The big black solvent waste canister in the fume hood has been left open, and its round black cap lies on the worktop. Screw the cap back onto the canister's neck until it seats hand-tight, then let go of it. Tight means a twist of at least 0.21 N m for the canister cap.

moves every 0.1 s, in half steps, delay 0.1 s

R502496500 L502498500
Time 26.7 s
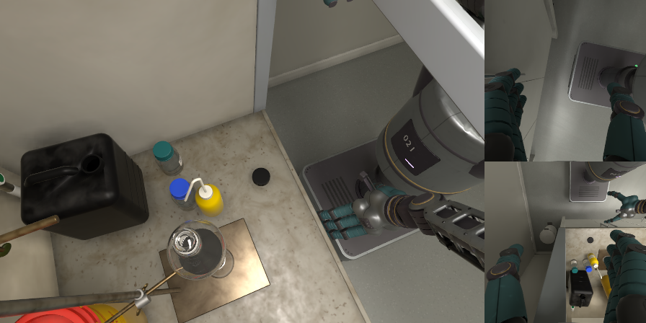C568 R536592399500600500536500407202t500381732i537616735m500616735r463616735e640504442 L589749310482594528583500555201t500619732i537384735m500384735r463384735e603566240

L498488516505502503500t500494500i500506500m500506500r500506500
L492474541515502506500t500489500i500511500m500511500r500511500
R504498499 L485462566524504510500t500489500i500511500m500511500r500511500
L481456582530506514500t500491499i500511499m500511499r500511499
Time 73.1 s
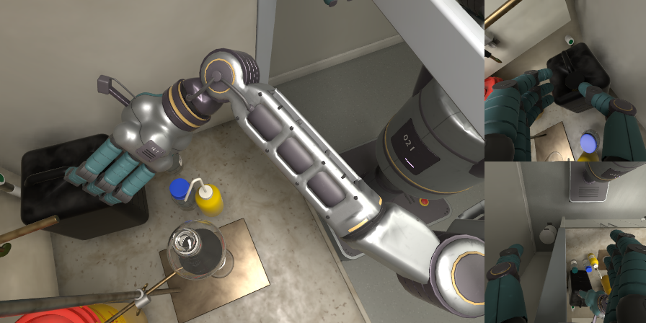C568 R536592399500600500536500407202t500381732i537616735m500616735r463616735e640504442 L426643306420555479501538593059t500546732i537458735m500459735r463458735e578621253

L498486532t500494499e481494534
L467486558500496498500t500501500
L437502552500486498500t500503500e448466607
L429512530502476500500e450452615
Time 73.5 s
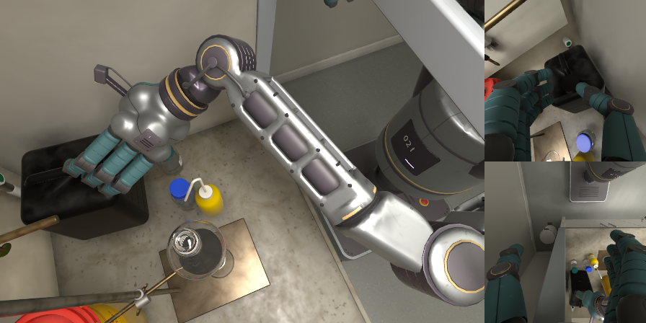C568 R536592399500600500536500407202t500381732i537616735m500616735r463616735e640504442 L420643313421557476498537593055t500542732i537458735m500459735r463458735e572617264

L452508511501480502500e469462581
L485494502
Lt500501500
hold
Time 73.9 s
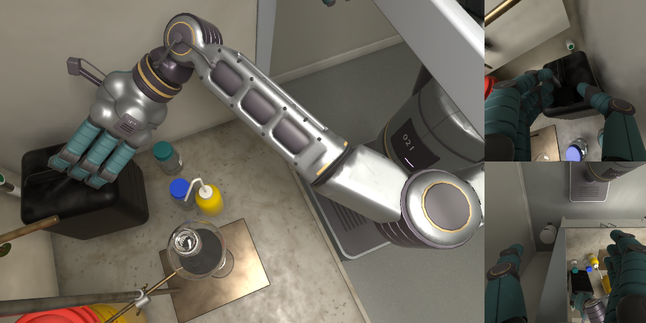C568 R536592399500600500536500407202t500381732i537616735m500616735r463616735e640503442 L414644314424557469489537592057t500544732i537458735m500459735r463458735e568611274

R502496499 L500496498
hold
R502498500 L504500499t500495500i500506500m500506500r500506500
L510502492498500500500t500489500i500512500m500511500r500512500
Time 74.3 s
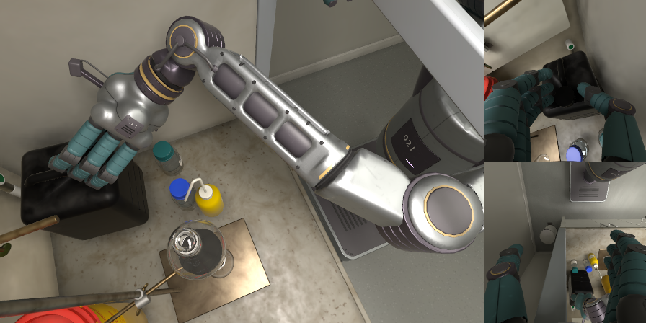C568 R536592399500600500536500407202t500381732i537616735m500616735r463616735e640503442 L414644314423556469490537592056t500544732i537459735m500459735r463458735e569612274

L511504488496500499500t500489500i500512500m500512500r500501500
L506506493496500499500t500493500i500501500m500501500r500502499
L502506499496500499500t500497499i500500499m500500499r500502499
L503504497496498499500t500489496i500503498m500503498r500509498
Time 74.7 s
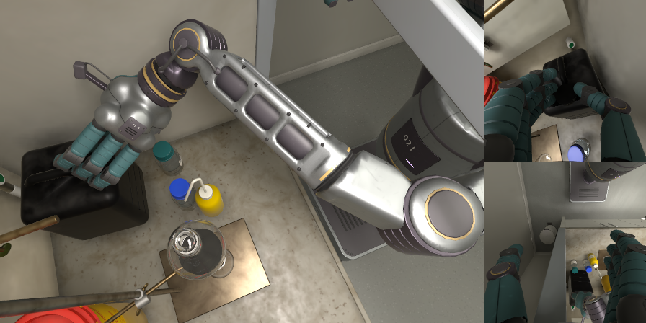C568 R537592399500600500536500407202t500381732i537616735m500616735r463616735e640503442 L415646313423556468490539591039t500535732i537467735m500467735r463463735e569612273

L503502495t500480492i500510496m500510496r500513496
Lr500513496
L504500493499506498500t500479493i500510498m500510498r500517496
L507498489500518498500
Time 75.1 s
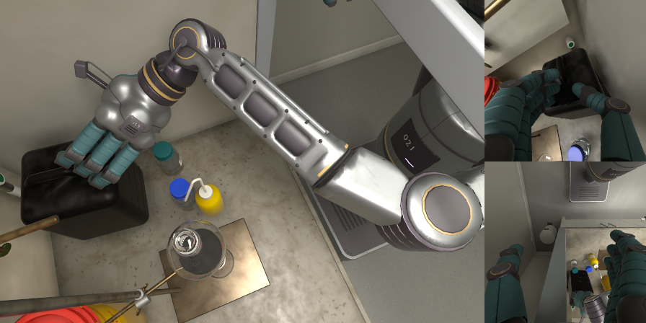C568 R536592399500600500536500407202t500381732i537616735m500616735r463616735e640503442 L415646314423556468491541591025t500531730i537477731m500477731r463463734e569612274

L509498488500526500500r500519496
L508498484502530500500i500503500m500503500r500521495e527520433
L507498487502532500500i500501500m500501500e529522435
L505498487502532499500t500483494r500520495e530518439
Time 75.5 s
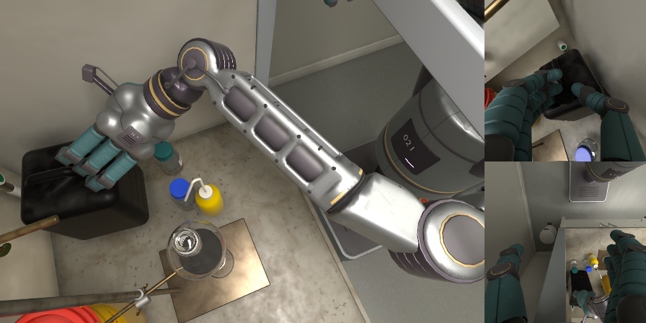C568 R537592399500600500536500407202t500381732i537616735m500616735r463616735e640504442 L416647314419556483509541591020t500530730i537482731m500482731r463462735e574614261

L505498489500532500500t500484494i500499500m500499500e528512445
L505498489500532500500t500486495m500498500r500519495e527518451
L504498491502532500500i500498501m500498501r500518496e528516453
L504498491502534499500t500487496m500498501e524516461
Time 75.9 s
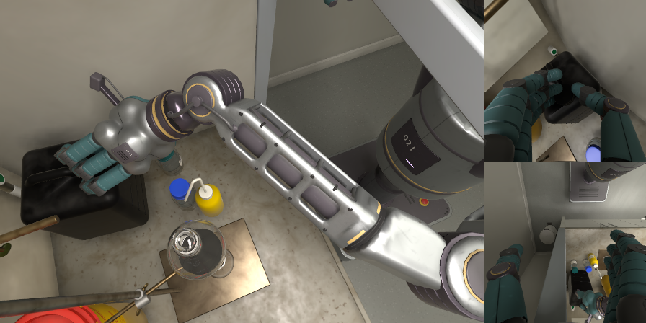C568 R537592399500600500536500407202t500381732i537616735m500616735r463616735e640504442 L416646314417556500528541587021t500530730i537481731m500480731r463463735e579616251

L502498490502528500500e520512468
L502498492e508512485
L501498496500506500500
L500500498t500486495i500499500m500499500r500515496
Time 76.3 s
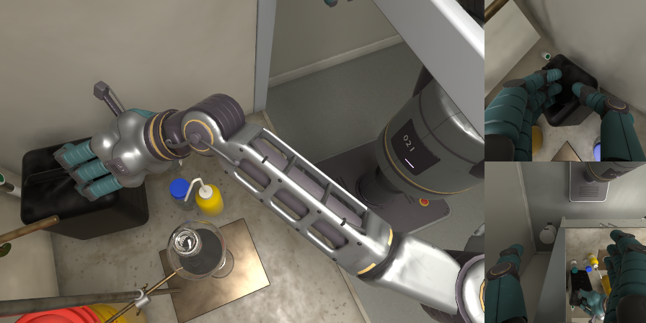C568 R537592399500600500536500407202t500381732i537616735m500616735r463616735e640504442 L417646313418556510537540584024t500532731i537480732m500479732r463464735e582617247

Lt500487495
L501498496t500493498r500508499
L501496496502504500500t500500501i500501500m500501500r500501500
L499492496t500501500i500499500m500499500r500499500
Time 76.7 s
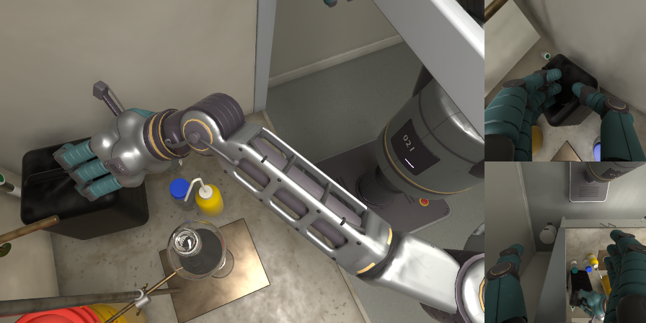C568 R536592399500600500536500407202t500381732i537616735m500616735r463616735e640504442 L417646313418556510537540584025t500532731i537479732m500479732r463463735e582617247

L501488496504502499500t500502500r500499500
L501486496504496499500t500502499i500497500m500497500r500498500
L500486498504484499500t500502499i500497500m500497500r500497500
L501488502504476501500t500508499i500485501m500486501r500492499
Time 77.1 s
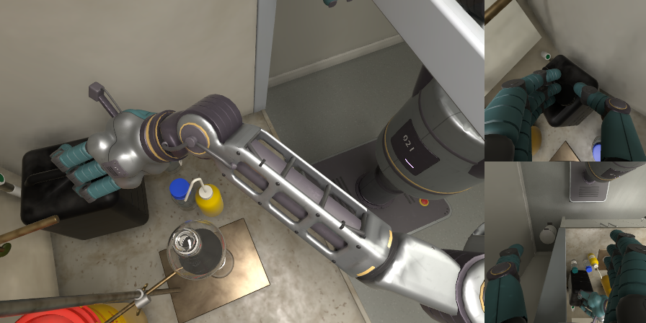C568 R536592399500600500536500407202t500381732i537616735m500616735r463616735e640504442 L416645313418556509535537586031t500536732i537477732m500477732r463461735e581616248

L501492504502472500500t500511500i500483502m500484502r500493500
L501496502500470500500t500508500i500485502m500485502r500496499
L499496504498470500500t500504501i500492502r500501500
L500496502498472501500i500496501m500496501r500503500e473498551
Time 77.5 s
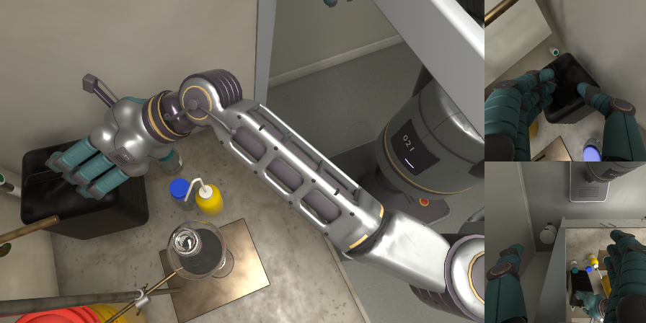C568 R536592399500600500536500407202t500381732i537616735m500616735r463616735e640504442 L416644313418556493516536592056t500545731i537460734m500460734r463455734e577613255

L500496502498472501500m500498501
L502496500500476500500
Lr500501500
hold
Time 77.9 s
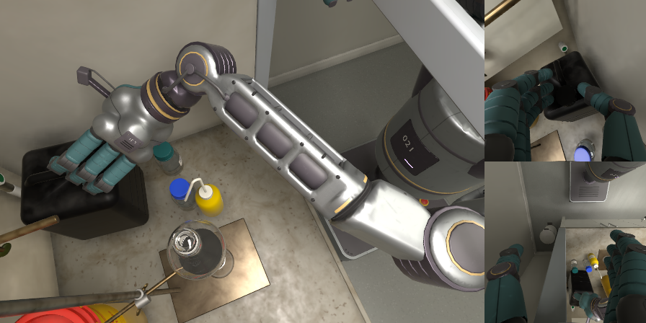C568 R536592399500600500536500407202t500381732i537616735m500616735r463616735e640504442 L415644313420556480502536593058t500545732i537459734m500458735r463458734e573612263

hold
hold
hold
hold
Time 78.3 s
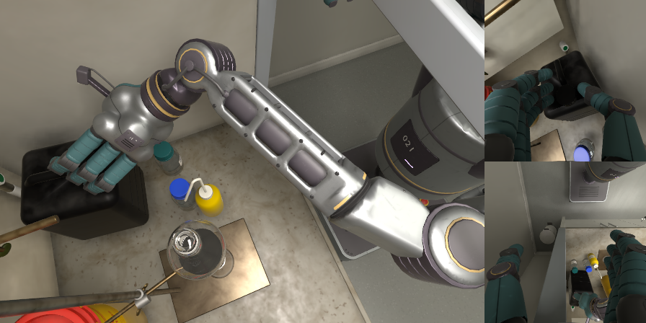C568 R536592399500600500536500407202t500381732i537616735m500616735r463616735e641504442 L415644313420556480502536593058t500545732i537459734m500458735r463458734e573612263

L504494499
L505494497
hold
hold
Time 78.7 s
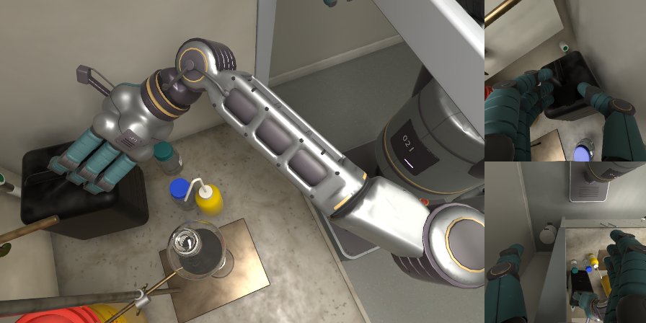C568 R536592399500600500536500407202t500381732i537616735m500616735r463616735e640504442 L416644313420556480502536593058t500545732i537459734m500458735r463458734e573612263

hold
L502500499498500500500t500497500i500503500m500503500r500503500
L502504500496500499500t500491500i500508500m500508500r500508500
L502506500494500500500t500488500i500512500m500512500r500512500
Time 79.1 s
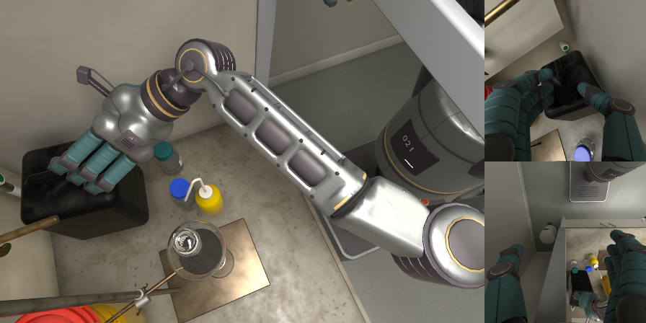C568 R536592399500600500536500407202t500381732i537616735m500616735r463616735e640504442 L415645313420556480503537593053t500542732i537461734m500461735r463461734e573612264

L504506501t500488500i500512500m500512500r500512500
L504504499496500499500t500499499i500499500m500499500r500500499
Lt500492496i500500498m500500498r500504497
Lt500484493i500503497m500504497r500510496
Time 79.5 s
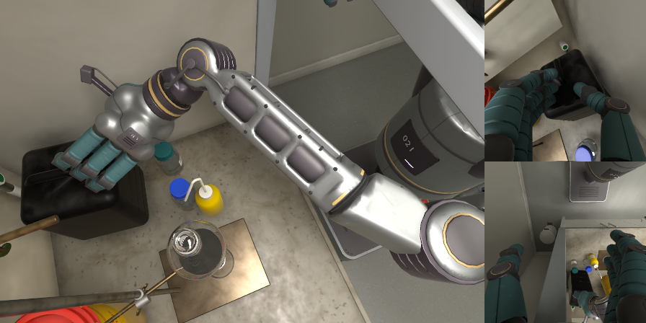C568 R537592399500600500536500407202t500381732i537616735m500616735r463616735e640504442 L415646313420556478503540591039t500535731i537468734m500468734r463464734e572612265

L503502497500502500500t500480492i500508497m500509497r500513496
L505498495500510500500t500479493i500509498m500510498r500516496
L508498492500520500500i500507499r500518496
L509496490500528500500i500505499m500505499r500520495e523516450
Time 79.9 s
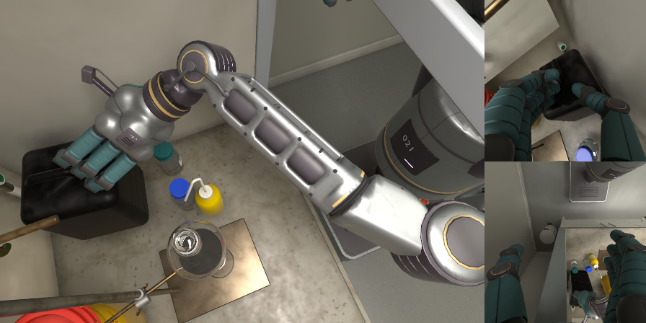C568 R536592399500600500536500407202t500381732i537616735m500616735r463616735e640504442 L415646314419556483509541591024t500530730i537477731m500478731r463462734e574613261

L509496488502530500500i500503500e526518447
L507496487502530499500r500521495e527516451
L507496489502530499500r500520495e528516453
Re490498500 L506498491500532500500e524516461
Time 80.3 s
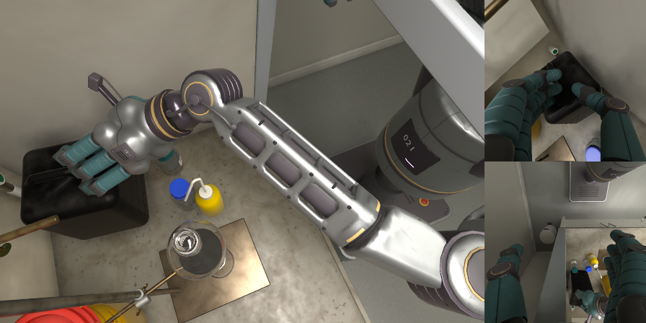C568 R537592399500600500536500407202t500381732i537616735m500616735r463616735e640504442 L416646313417556499526540588022t500530730i537480731m500480731r463463734e579615252

L506496491500530500500e523512465
L504496493502522500500
L499496496t500483494m500499500r500519496
hold
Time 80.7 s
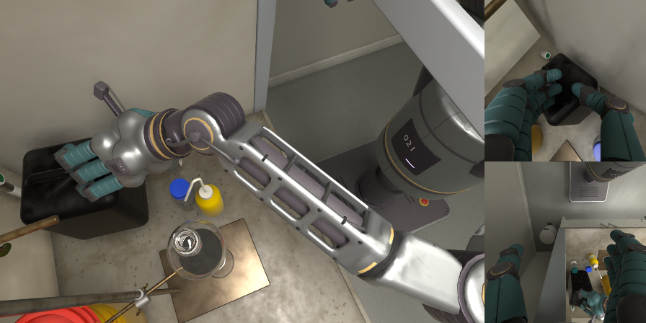C568 R537592399500600500536500407202t500381732i537616735m500616735r463616735e640504442 L417646313418556510537540584022t500531730i537480731m500480731r463464734e582616247

hold
L499496498t500487496i500499500r500513497
L499494498t500496499i500499500r500505499
L499490498t500501500r500499500
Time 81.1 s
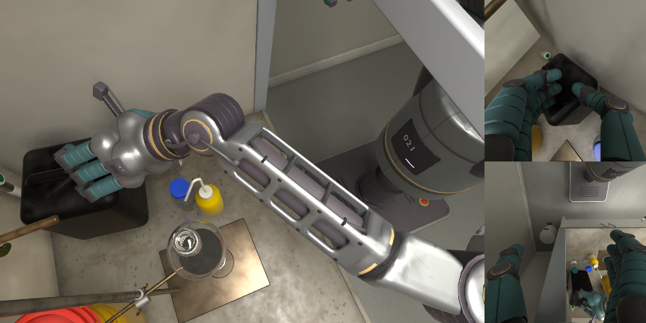C568 R537592399500600500536500407202t500381732i537616735m500616735r463616735e640503442 L417646313418556510537540584024t500532731i537480731m500479731r463464734e582616247

L499488498i500499500m500499500
L500484500t500501499i500498500m500498500r500498500
L504480499500502502500t500501499i500497500m500497500r500498500
L514468501t500505500i500491501m500491501r500494500
